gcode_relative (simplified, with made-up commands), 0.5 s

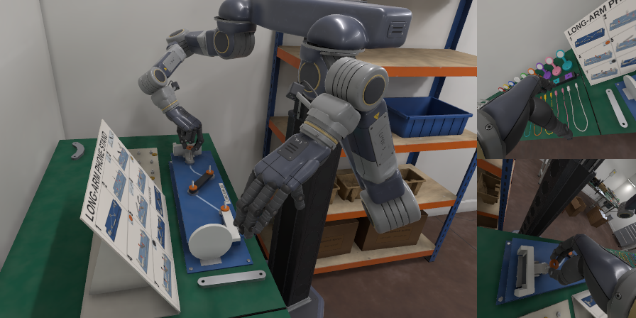R 233 -199 110, 0 0 -100, -71 71 1, 16, tips 15 31 124, 24 62 126, 6 62 125, -11 43 56, -22 41 51. L 337 398 279, 0 0 -100, -100 0 0, 96, tips 15 12 123, 21 -106 124, 4 -106 125, -13 -107 122, -28 -104 102. Base. Camera 627 754 613, -46 -75 -47, -87 49 6

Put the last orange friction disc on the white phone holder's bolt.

T1 G91 G1 X-0.1 Y-0.9 Z-11.3 A0.0 B0.0 C0.0 S1.0
T1 M100 (index) -0.6 -1.5 -0.4
